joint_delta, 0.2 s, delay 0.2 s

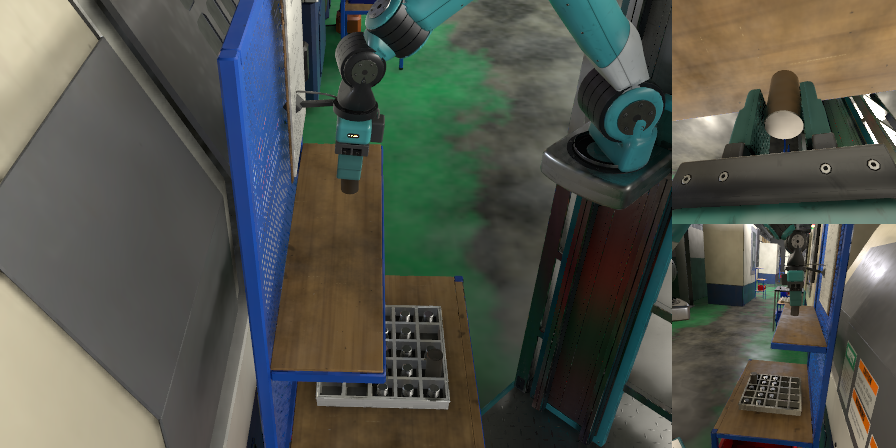R joints 33 26 107 1 41 11, 607 -354 421, 6 -6 -100, -71 -70 0, 30. Torso joints 748. Camera 1301 383 1101, -52 -58 -62, -74 68 -1

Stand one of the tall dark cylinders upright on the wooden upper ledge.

R500522512499466501471
